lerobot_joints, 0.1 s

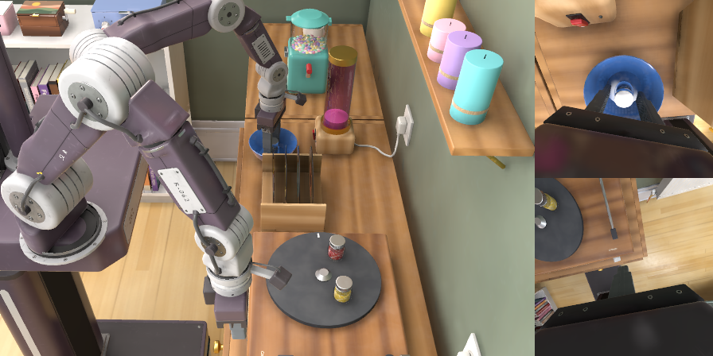R joints 22 28 124 3 25 -24, 364 -301 228, 5 0 -100, 0 -100 0, 0. L joints 34 74 79 0 26 -53, 418 427 32, 1 0 -100, -32 -95 -1, 55. Torso joints 752. Camera 414 -832 1089, 0 73 -68, 100 1 1
{"right_j1.pos": 21.6, "right_j2.pos": 28.0, "right_j3.pos": 123.9, "right_j4.pos": 2.7, "right_j5.pos": 25.4, "right_j6.pos": -24.1, "right_grip.pos": 0, "left_j1.pos": 33.9, "left_j2.pos": 74.4, "left_j3.pos": 78.7, "left_j4.pos": 0.4, "left_j5.pos": 26.2, "left_j6.pos": -53.2, "left_grip.pos": 50, "t1.pos": 752.3}

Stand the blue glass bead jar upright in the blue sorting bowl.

{"right_j1.pos": 21.7, "right_j2.pos": 28.1, "right_j3.pos": 123.9, "right_j4.pos": 2.8, "right_j5.pos": 25.4, "right_j6.pos": -24.2, "right_grip.pos": 0, "left_j1.pos": 33.9, "left_j2.pos": 69.6, "left_j3.pos": 82.4, "left_j4.pos": 0.4, "left_j5.pos": 27.5, "left_j6.pos": -53.1, "left_grip.pos": 50, "t1.pos": 752.4}
